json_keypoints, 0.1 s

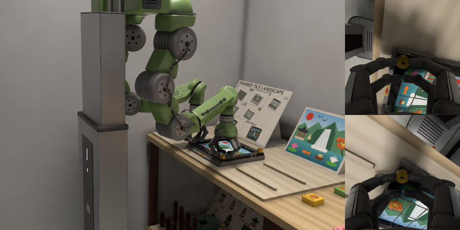R 371 -119 44, 0 -1 -100, -53 85 -1, 20, tips 18 -18 130, 18 18 130, -18 10 126, -18 -10 126. L 359 108 45, 0 0 -100, 98 21 0, 20, tips 19 19 130, 18 -17 129, -18 -10 126, -18 10 127. Base. Camera -560 -1414 581, 45 86 -22, 89 -46 3
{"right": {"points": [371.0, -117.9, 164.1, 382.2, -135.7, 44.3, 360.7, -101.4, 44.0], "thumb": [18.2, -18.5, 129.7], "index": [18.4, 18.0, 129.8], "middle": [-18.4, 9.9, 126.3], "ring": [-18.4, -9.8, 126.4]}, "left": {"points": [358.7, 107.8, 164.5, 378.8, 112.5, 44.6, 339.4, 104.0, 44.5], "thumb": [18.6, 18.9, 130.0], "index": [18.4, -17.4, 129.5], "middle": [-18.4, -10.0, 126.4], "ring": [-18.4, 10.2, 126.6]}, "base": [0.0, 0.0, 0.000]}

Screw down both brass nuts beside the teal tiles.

{"right": {"points": [374.0, -125.5, 164.7, 375.1, -138.7, 44.7, 372.8, -113.7, 44.6], "thumb": [18.2, -11.2, 126.9], "index": [18.4, 7.0, 125.3], "middle": [-18.4, 6.4, 125.4], "ring": [-18.4, -7.6, 125.3]}, "left": {"points": [349.5, 108.4, 165.2, 361.6, 104.8, 45.2, 337.8, 112.2, 45.2], "thumb": [18.6, 11.1, 127.0], "index": [18.4, -6.7, 125.3], "middle": [-18.4, -7.5, 125.5], "ring": [-18.4, 6.6, 125.9]}, "base": [0.0, -0.1, 0.000]}
